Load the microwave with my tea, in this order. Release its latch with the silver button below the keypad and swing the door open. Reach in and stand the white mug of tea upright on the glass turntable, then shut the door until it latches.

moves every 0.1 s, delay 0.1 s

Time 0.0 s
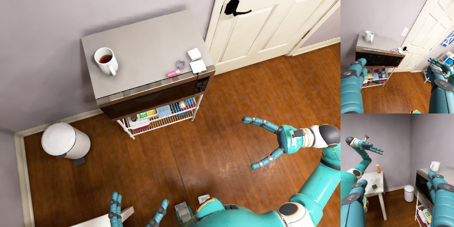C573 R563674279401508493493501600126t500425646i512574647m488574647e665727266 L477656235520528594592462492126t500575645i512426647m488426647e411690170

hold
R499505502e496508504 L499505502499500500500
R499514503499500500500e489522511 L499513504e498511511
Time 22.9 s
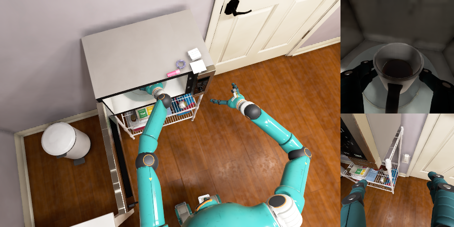C573 R572782364463566565583492555126t500425646i512574647m488574647e648757277 L464768382457549576587500550077t500548646i512455647m488454647e475725266

Lt500503500
hold
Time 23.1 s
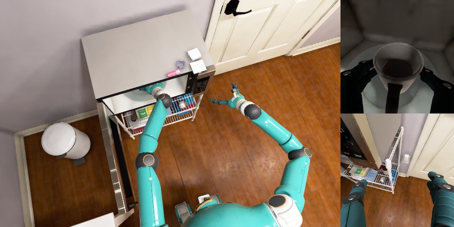C573 R572782364463566565583492555126t500425646i512574647m488574647e648757277 L464768382456549576587500550087t500553646i512449647m488449647e475725266

hold
L504498495500499500500t500507500i500493500m500493500
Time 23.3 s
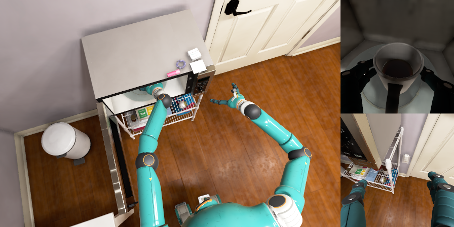C573 R572782364463566565583492555126t500425646i512574647m488574647e648757278 L464768382456549576587500550088t500553646i512448647m488448647e475725266

L512496484500498500500t500510500i500489500m500489500
L516494475500496501500m500491500
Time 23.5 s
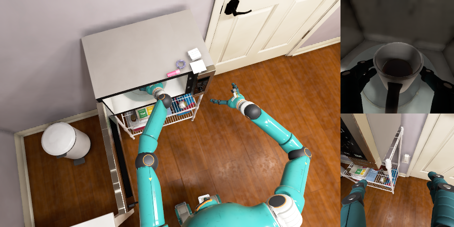C573 R572782364463566565583492555126t500425646i512574647m488574647e648757278 L465768382456549576587500550091t500555646i512447647m488446647e474725266

L518492471500495501500t500505500
L519489466500494500500
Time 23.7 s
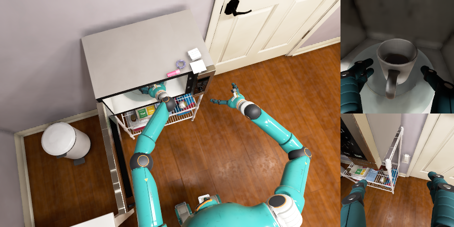C573 R572782364463566565583492555126t500425646i512574647m488574647e648757277 L468767376454548575585501552106t500562646i512439647m488439647e469722265

L520486460500492499500e488481497
L517482457500490498500
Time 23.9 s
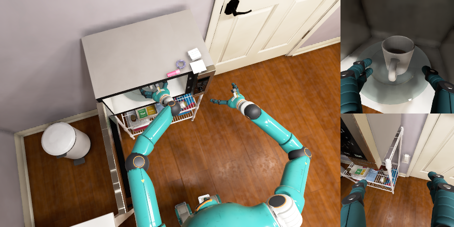C573 R572782364463566565583492555126t500425646i512574647m488574647e648757277 L473765369451548573583501556109t500563646i512438647m488438647e465719264

L511477456500490497500
L504473456499491494500
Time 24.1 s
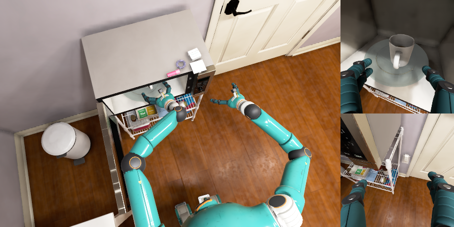C573 R572781364463566565583492555126t500425646i512574647m488574647e648757277 L477761360447548569579499561109t500564646i512438647m488438647e462714263

L499469458499492493500
L494465460500493492500
